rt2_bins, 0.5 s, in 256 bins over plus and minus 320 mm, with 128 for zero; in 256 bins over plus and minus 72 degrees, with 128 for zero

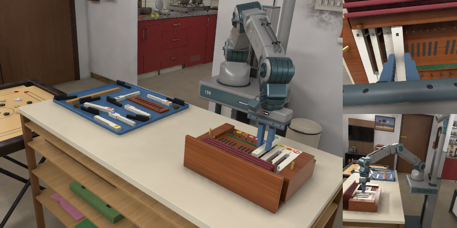R 580 427 112, 0 0 -100, -2 -100 0, 16. Base. Camera 1388 765 551, -69 -60 -39, -67 74 4

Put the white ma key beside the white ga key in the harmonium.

0 128 128 123 128 128 128 255 128 128 128
